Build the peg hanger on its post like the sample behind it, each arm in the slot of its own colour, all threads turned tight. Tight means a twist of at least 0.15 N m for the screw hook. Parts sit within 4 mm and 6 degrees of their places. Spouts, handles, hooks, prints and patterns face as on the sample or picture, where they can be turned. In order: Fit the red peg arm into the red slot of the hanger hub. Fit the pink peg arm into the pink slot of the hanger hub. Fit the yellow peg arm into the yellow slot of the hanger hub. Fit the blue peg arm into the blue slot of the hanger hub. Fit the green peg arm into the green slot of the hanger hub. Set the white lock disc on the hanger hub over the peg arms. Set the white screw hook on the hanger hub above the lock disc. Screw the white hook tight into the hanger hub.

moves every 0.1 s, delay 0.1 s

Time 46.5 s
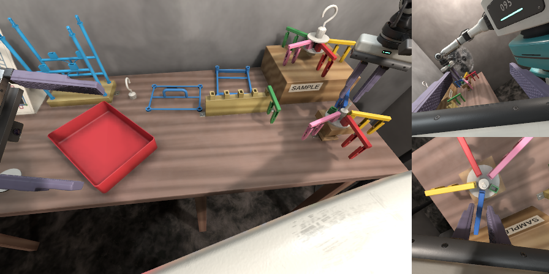C553 R612600366500600500413500548028e623534291 L461552289600507494492540409128e389583227 E480553

R461479508501487499500
R452496509501484499500
R449506509501484500500
R449509510501484500500
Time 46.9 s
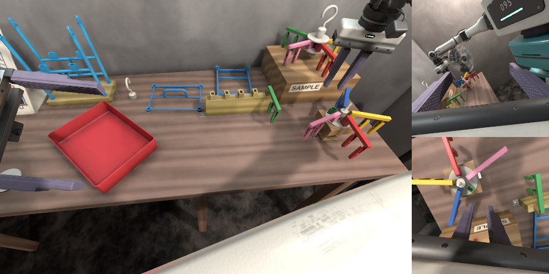C554 R594594369501600502405500530028e620530296 L461553289600507494492540409128e390583227 E480553

R449511510502484500500
R449513510502484500500e480498519
R451514509502484500500
R452512509502485500500
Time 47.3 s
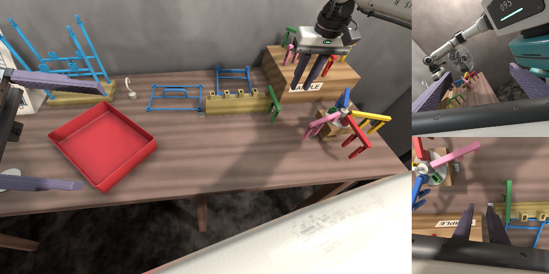C553 R569599374501600505400500503028e609530307 L461552289600507494492540409128e389583227 E480553

R461509507501488500500
R472506505501491501500
R486503503
hold
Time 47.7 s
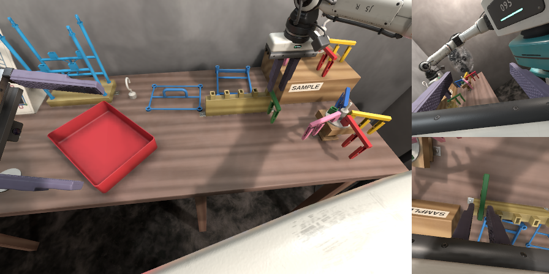C554 R557602376500600506401500489028e603531311 L461552289600507494492540409128e390583227 E480553

R500500500500500500500
hold
R500501500
R500507500
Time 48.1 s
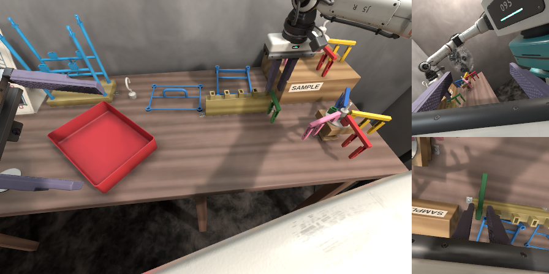C553 R556602376500600506401500489028e602531312 L461552289600507494492540409128e389583227 E480553

R500514501
R500516501
R501514500
R501508500
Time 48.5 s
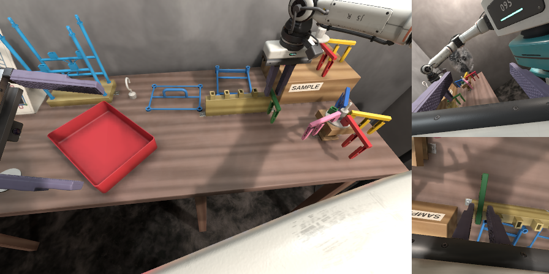C554 R556608376500600506401500489028e601533312 L461552289600507494492540409128e389583227 E480553

hold
R500500500
R500500500500500500472
hold
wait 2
